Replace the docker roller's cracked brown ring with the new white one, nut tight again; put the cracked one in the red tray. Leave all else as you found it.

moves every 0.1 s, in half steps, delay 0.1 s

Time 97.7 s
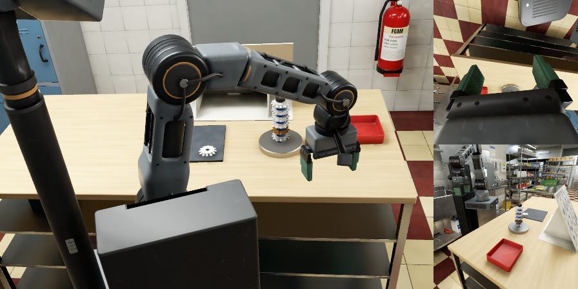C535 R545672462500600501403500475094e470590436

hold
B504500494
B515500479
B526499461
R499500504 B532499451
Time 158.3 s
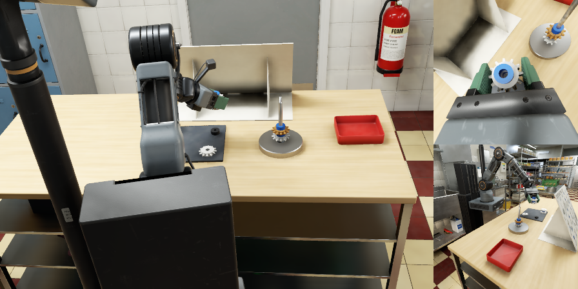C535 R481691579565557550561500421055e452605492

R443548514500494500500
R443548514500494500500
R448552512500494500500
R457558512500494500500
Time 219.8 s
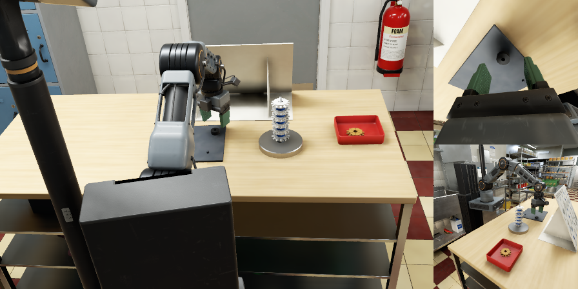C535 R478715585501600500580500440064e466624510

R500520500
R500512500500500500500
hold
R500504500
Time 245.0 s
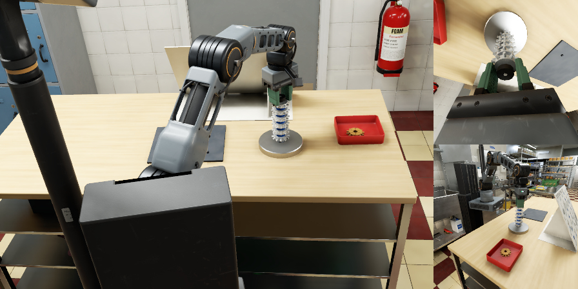C535 R530686565500600500430500429036e486614495

R500500500500380500500
R500500500498378501500
R500500500498378501500
R500500500500378500500
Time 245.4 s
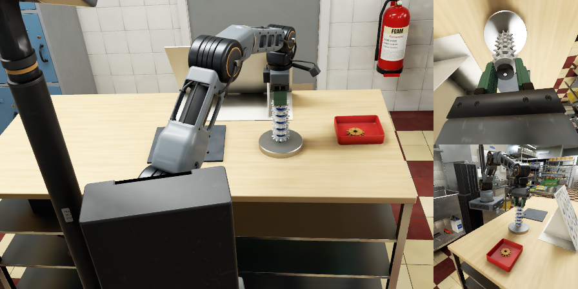C535 R530686565500600500499500400036e486614495

R500498500500404500500
R500498500500452500500
R500500500
hold
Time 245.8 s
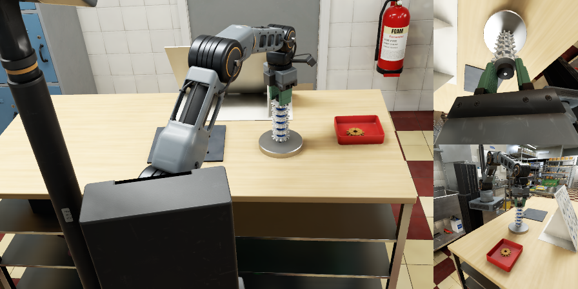C535 R530686565500600500550500414036e486614495

R500500500500500500500
R500500500
hold
R500500500500500500483
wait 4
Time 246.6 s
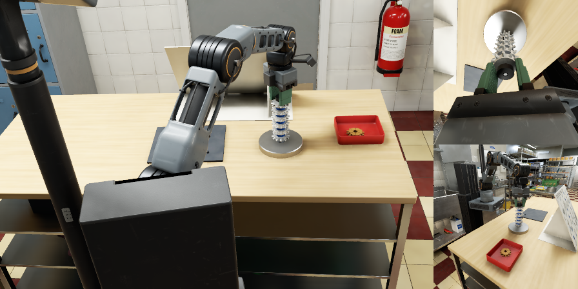C535 R530686565500600500551500414034e486614495

hold
hold
hold
R501500497500526500500
R501500497500572500500
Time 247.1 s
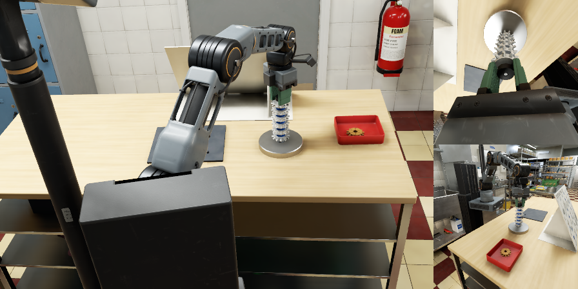C535 R530686565500600500545500411029e486614495

R501500497500608500500
R499500498502622499500
R499500498502622499500
R501500497502622499500
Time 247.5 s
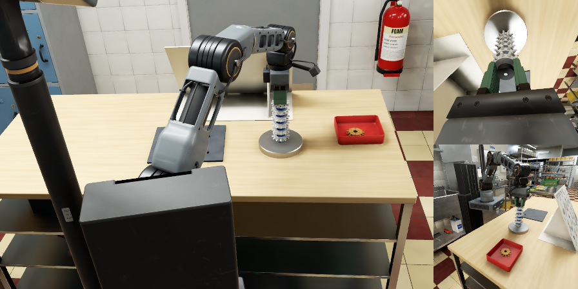C535 R529686565500600500467500406029e486614495

R501500497502624499500
R501500497502624499500
R501500497502622499500
R501500497502622499500
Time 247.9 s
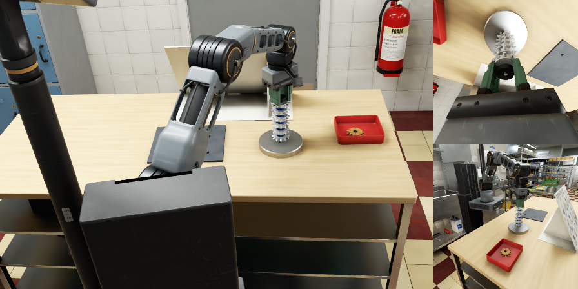C535 R530686565500600500407500465029e486614495

R501500497501624497500
R499500498501624497500
R499500498499622498500
R499500498499622498500
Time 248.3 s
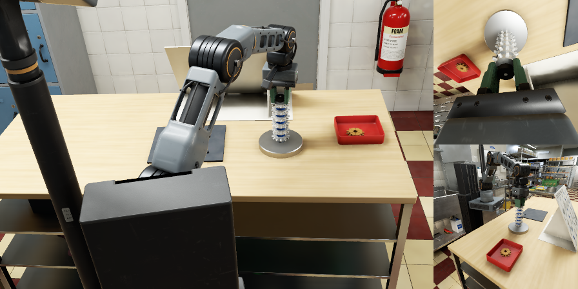C535 R530686565500600500413500549029e486614495

R499500498499624498500
R499500498499622498500
R499500498499622498500
R499500498499622498500
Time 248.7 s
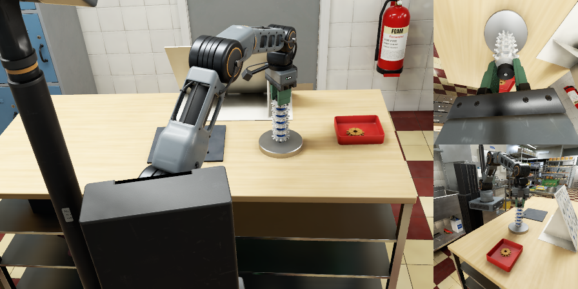C535 R530686565499600500482500598029e486614495

R499500498499622498500
R499500498499622498500
R499500498501622497500
R499500498502622499500
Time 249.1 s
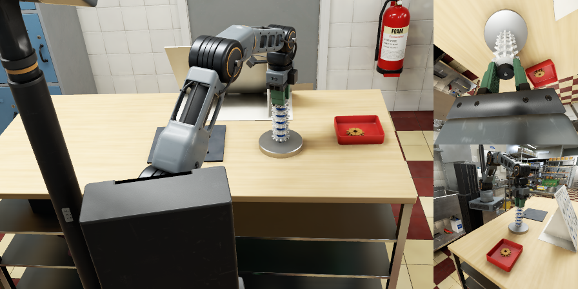C535 R530686565500600500564500577029e486614495

R499500498502622499500
R499500498502622499500
R499500498502596499500
R500500500501548497500
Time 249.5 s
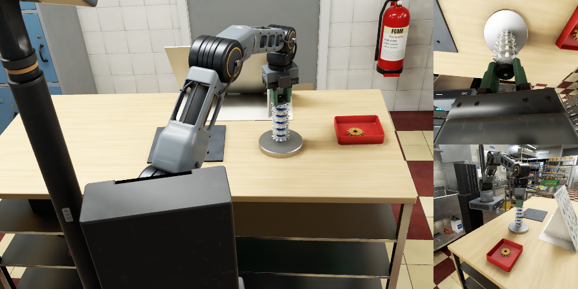C535 R530686565499600500600501507029e486614495

R500500500499514498500
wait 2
R500500500500500500515
R499500498500500500507
hold
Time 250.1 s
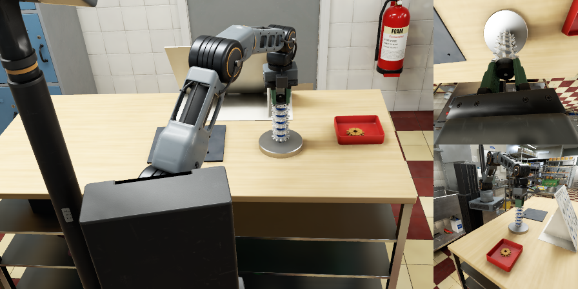C535 R530686565500600500600500500029e486614495

hold
hold
hold
R501500502500474500500
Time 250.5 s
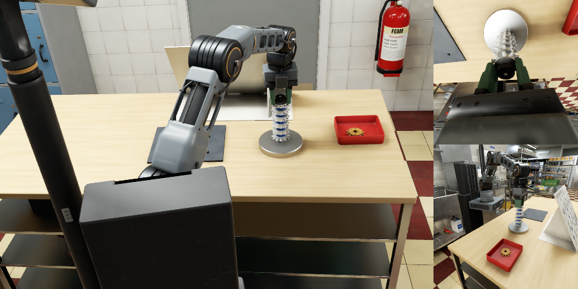C535 R530686565500600500600500500036e486614495

R501500502500426500500
R500500500500392500500
R500500500500380500500
R500498500500378500500
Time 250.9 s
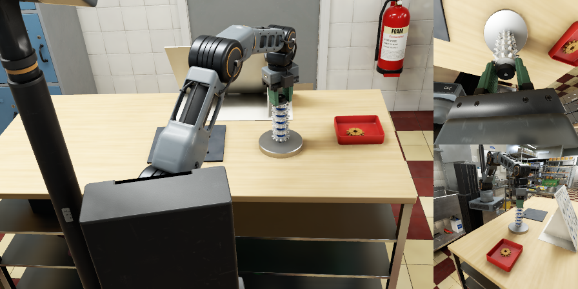C535 R530686565500600500585500552036e486614495

R500500500500378500500
R500500500498378501500
R500500500498378501500
R500500500500378500500
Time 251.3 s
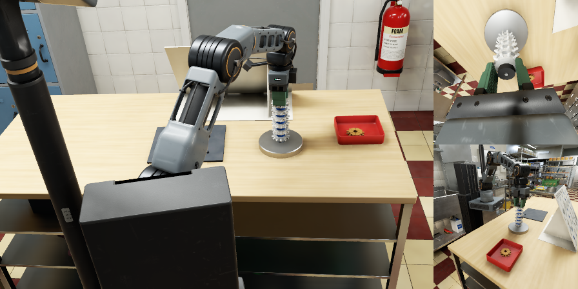C535 R530686565500600500503500600036e486614495

R500500500500380500500
R500500500500380500500
R500500500498378501500
R500500500498378501500
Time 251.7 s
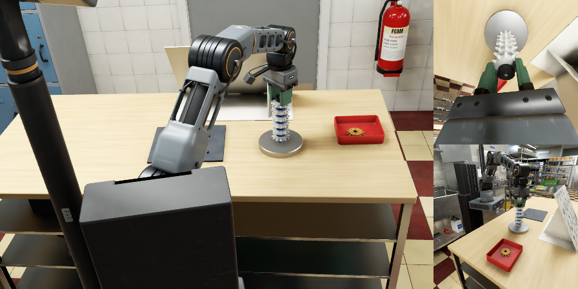C535 R530686565500600500426500567036e486614495

R500500500498378501500
R500500500500378500500
R500500500500378500500
R500498500500380500500
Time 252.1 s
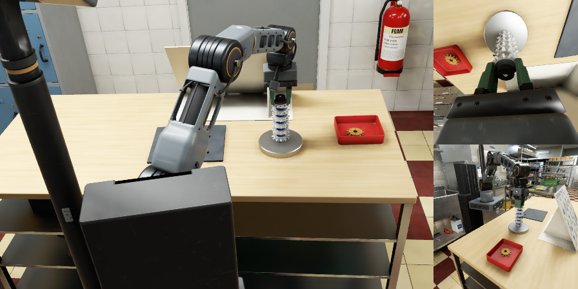C535 R530686565500600500400500497036e486614495

R500500500498380501500
R500500500498378501500
R500500500500378500500
R500500500500378500500
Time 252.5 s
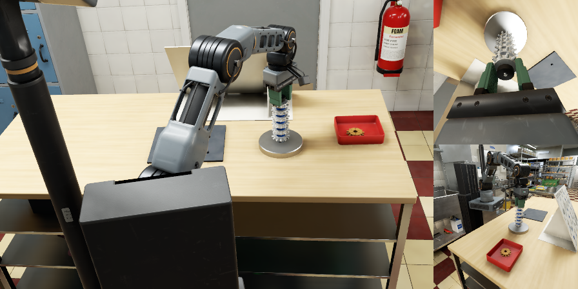C535 R530686565500600500447500415036e486614495

R500500500500378500500
R500500500500378500500
R500500500500378500500
R500500500500404500500
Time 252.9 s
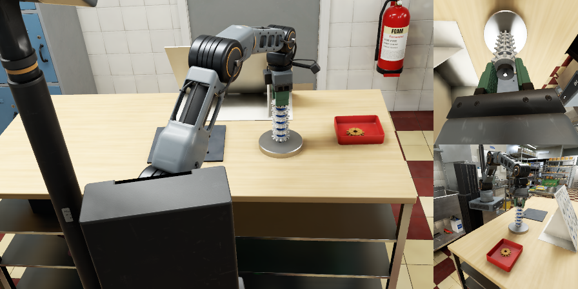C535 R530686565500600500520500402036e486614495

R500500500500452500500
hold
hold
R500500500500500500483
hold
